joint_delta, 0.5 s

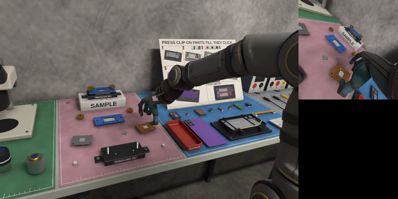R joints 42 4 23 117 15 23 -13, 488 -109 39, 4 12 -99, 96 -28 0, 35, tips 13 7 93, 13 72 94, 5 37 62. Torso joints 335. Base. Camera 107 358 407, 57 -70 -43, -75 -65 7

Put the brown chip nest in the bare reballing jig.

R499533501524508446481501t500500500i500500500m500500500 B500500500
